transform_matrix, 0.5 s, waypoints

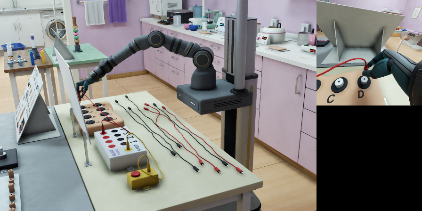R 687 -192 875, 36 52 -78, 87 -49 8, 1, tips 12 30 105, 14 50 106, 6 37 53. Base. Camera 937 1651 1456, -33 -88 -34, -93 36 -4
matrix: 0.338 0.870 0.359 0.687 0.702 -0.487 0.519 -0.192 0.627 0.076 -0.776 0.875; gripper: 0.001; thumb: 0.012 0.030 0.105; index: 0.014 0.050 0.106; middle: 0.006 0.037 0.053
base: 0.000 0.000 0.000

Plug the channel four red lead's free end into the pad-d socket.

matrix: 0.338 0.870 0.359 0.686 0.703 -0.487 0.518 -0.192 0.626 0.077 -0.776 0.875; gripper: 0.000; thumb: 0.014 0.039 0.103; index: 0.014 0.044 0.104; middle: 0.006 0.037 0.055
base: 0.000 0.000 0.001
